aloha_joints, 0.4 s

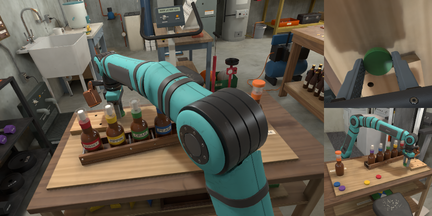R joints -43 19 79 0 81 -56, 641 538 60, 0 0 -100, -99 -15 0, 41. Camera -32 201 553, 81 18 -56, 15 -98 -8
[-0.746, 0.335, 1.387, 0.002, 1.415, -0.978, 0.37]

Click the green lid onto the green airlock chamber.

[-0.746, 0.255, 1.325, 0.002, 1.557, -0.765, 0.28]
